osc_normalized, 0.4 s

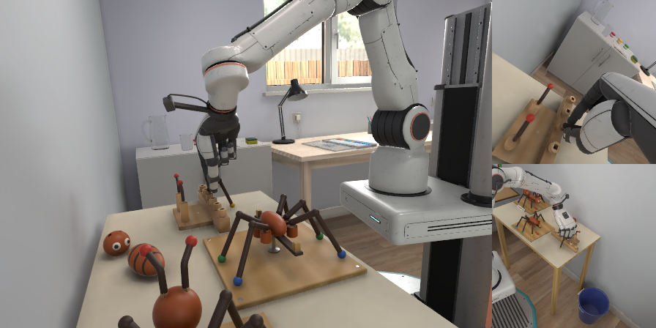R 583 24 788, -1 0 -100, 17 -98 -1, 0, tips 21 52 176, 23 80 178, 9 63 95, -14 58 85, -30 57 77. Base. Camera 582 763 992, -12 -97 -21, -99 13 -5

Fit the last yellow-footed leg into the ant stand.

[0.001, 0.010, 0.157, -0.002, -0.006, 0.042, 1.00, 0.009, 0.073, -0.028, 0.014, -0.075, -0.027, 0.000, 0.004, -0.025, -0.005, 0.006, -0.018, -0.004, 0.007, -0.016, 0.000, 0.000, 0.000]
